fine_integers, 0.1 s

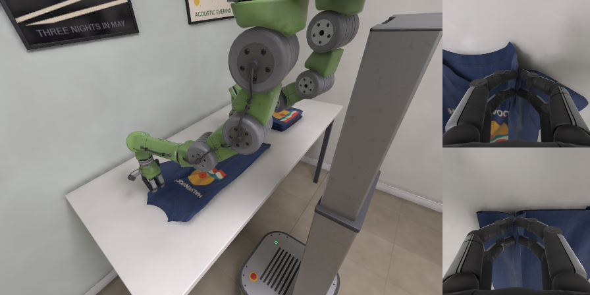R 553 -294 48, 3 0 -100, -100 0 -3, 0, tips 19 -9 143, 18 5 142, -18 8 142, -18 -8 143. L 556 307 48, 4 0 -100, 100 0 4, 1, tips 19 10 144, 18 -6 142, -18 -8 143, -18 9 143. Base. Camera -136 570 694, 57 -59 -57, -75 -65 -8
55256,-29376,4812,-21985,22092,-369,0,1885,-913,14300,1842,541,14216,-1842,788,14250,-1842,-781,14264,55626,30722,4795,22051,22016,449,55,1856,1032,14368,1842,-623,14216,-1842,-792,14290,-1842,854,14331,0,0,0

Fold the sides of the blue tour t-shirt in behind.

53482,-29445,6546,-21877,21985,-542,0,1885,1780,12601,1842,-3030,11589,-1842,-2928,11527,-1842,2991,11542,53927,30707,6527,21981,21947,546,34,1853,-1752,12641,1842,2971,11599,-1842,2981,11558,-1842,-3046,11413,6,3,0
